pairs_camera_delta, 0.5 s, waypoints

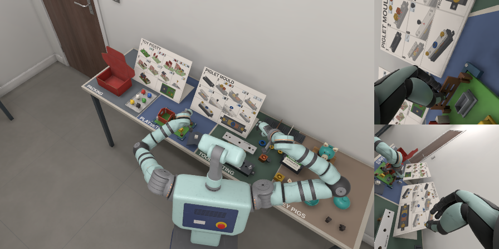R 353 33 1350, -1 21 98, -40 -90 19, 13, tips 12 26 105, 18 52 105, 3 53 105. L -9 -47 1750, -30 25 92, -56 74 -38, 0, tips 13 -32 104, 18 -43 105, 3 -45 105. Base. Camera 1420, 2 -60 -80

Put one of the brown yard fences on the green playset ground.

R: position x=+0 y=+0 z=+0 rotation rx=+0.0 ry=+0.0 rz=+0.0 grip=+1 thumb thumb_x=+0 thumb_y=+0 thumb_z=+0 index index_x=+0 index_y=+0 index_z=+0 middle middle_x=+0 middle_y=+1 middle_z=+0 | L: position x=+0 y=+1 z=+2 thumb thumb_x=+3 thumb_y=-17 thumb_z=-7 index index_x=-2 index_y=+12 index_z=-6 middle middle_x=+1 middle_y=+6 middle_z=-3 | base forward=+0 left=+0 turn_left=+0.0
